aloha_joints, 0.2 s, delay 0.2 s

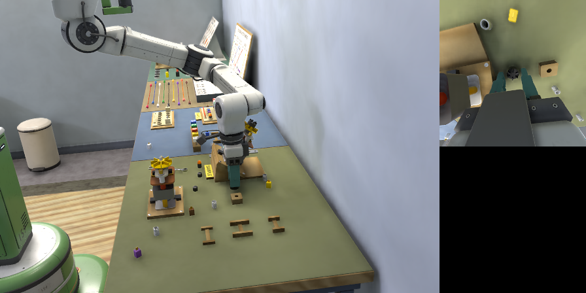R joints -23 70 101 91 -69 -80 -72, 731 -216 30, 0 0 -100, -2 -100 0, 36. Torso joints 439. Base. Camera 606 -1280 608, 8 91 -40, 99 -11 -6
[-0.394, 1.218, 1.769, 1.597, -1.202, -1.396, -1.255, 0.38, 0.439, 0.000, 0.000, 0.000]

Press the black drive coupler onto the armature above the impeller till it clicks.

[-0.391, 1.196, 1.780, 1.575, -1.183, -1.380, -1.247, 0.38, 0.439, 0.000, 0.000, 0.000]
